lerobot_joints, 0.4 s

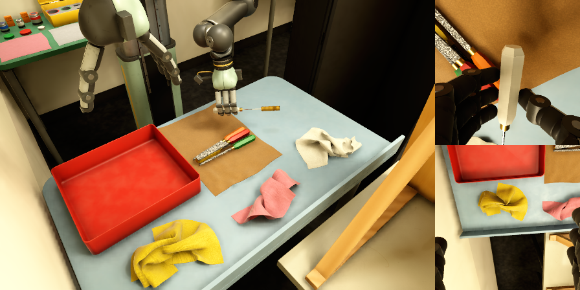R joints 127 42 -130 98 -74 25 50, 549 -308 438, 0 0 -100, 0 100 0, 126, tips 0 -75 145, 23 74 147, 0 74 147, -23 74 147. L joints 5 18 -65 109 67 -92 -42, 352 57 96, 19 1 -98, -73 67 -14, 18, tips 0 19 145, 23 -16 146, 0 -17 146, -23 -17 146. Torso joints 916. Base. Camera 974 -440 714, -58 41 -70, 60 80 -2
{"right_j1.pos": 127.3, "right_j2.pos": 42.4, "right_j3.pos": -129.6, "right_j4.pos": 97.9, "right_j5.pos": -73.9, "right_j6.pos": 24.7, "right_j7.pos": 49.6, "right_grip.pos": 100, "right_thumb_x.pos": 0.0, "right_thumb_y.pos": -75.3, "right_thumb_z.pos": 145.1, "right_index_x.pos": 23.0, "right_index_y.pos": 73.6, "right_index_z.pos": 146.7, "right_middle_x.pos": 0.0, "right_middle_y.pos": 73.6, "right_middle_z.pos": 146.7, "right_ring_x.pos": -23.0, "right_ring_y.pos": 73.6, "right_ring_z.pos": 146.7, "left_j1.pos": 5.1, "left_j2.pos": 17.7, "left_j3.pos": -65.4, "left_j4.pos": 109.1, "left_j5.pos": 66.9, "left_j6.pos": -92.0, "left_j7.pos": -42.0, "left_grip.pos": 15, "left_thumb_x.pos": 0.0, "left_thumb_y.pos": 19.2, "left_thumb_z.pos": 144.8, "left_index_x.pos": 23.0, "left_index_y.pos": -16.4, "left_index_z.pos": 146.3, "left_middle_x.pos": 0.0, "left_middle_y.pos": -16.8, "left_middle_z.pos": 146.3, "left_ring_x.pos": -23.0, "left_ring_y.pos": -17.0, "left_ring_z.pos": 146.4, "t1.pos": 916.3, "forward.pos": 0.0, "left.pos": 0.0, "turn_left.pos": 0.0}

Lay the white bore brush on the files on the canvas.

{"right_j1.pos": 127.4, "right_j2.pos": 42.4, "right_j3.pos": -129.6, "right_j4.pos": 98.0, "right_j5.pos": -73.9, "right_j6.pos": 24.6, "right_j7.pos": 49.6, "right_grip.pos": 100, "right_thumb_x.pos": 0.0, "right_thumb_y.pos": -75.3, "right_thumb_z.pos": 145.1, "right_index_x.pos": 23.0, "right_index_y.pos": 73.6, "right_index_z.pos": 146.8, "right_middle_x.pos": 0.0, "right_middle_y.pos": 73.6, "right_middle_z.pos": 146.8, "right_ring_x.pos": -23.0, "right_ring_y.pos": 73.6, "right_ring_z.pos": 146.8, "left_j1.pos": 8.4, "left_j2.pos": 11.6, "left_j3.pos": -68.6, "left_j4.pos": 102.6, "left_j5.pos": 71.8, "left_j6.pos": -89.6, "left_j7.pos": -29.8, "left_grip.pos": 3, "left_thumb_x.pos": 0.0, "left_thumb_y.pos": 8.4, "left_thumb_z.pos": 140.6, "left_index_x.pos": 23.0, "left_index_y.pos": -10.7, "left_index_z.pos": 144.5, "left_middle_x.pos": 0.0, "left_middle_y.pos": -11.0, "left_middle_z.pos": 144.5, "left_ring_x.pos": -23.0, "left_ring_y.pos": -11.6, "left_ring_z.pos": 145.0, "t1.pos": 916.3, "forward.pos": 0.0, "left.pos": 0.0, "turn_left.pos": 0.0}
